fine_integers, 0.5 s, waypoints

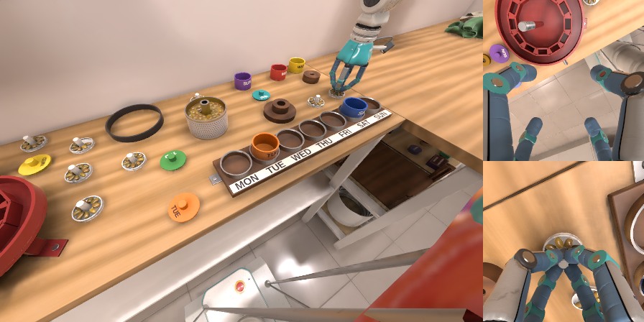R 442 -567 30, 0 1 -100, -38 93 1, 7, tips 0 -10 123, 10 0 123, 0 10 123, -10 0 123. L 314 276 266, 0 -1 -100, 25 -97 0, 76, tips 0 45 123, 45 0 123, 0 -45 123, -45 0 123. Base. Head -30 52. Camera 142 -38 312, 54 -31 -79, -50 -87 0
44186,-56694,2968,-6080,30805,92,716,0,-1028,12272,1034,0,12314,0,1028,12316,-1016,0,12332,31422,27640,26561,31103,4030,-67,7592,0,4475,12291,4460,0,12325,0,-4457,12326,-4459,0,12325,0,0,0,-5190,9021

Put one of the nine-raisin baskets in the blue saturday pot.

38923,-53622,8852,-6080,30794,85,0,0,48,11631,-590,0,11314,0,-588,11304,620,0,11328,31408,27653,26570,31101,4030,-64,7622,0,4496,12292,4437,0,12343,0,-4435,12344,-4438,0,12342,0,0,0,-5185,9018
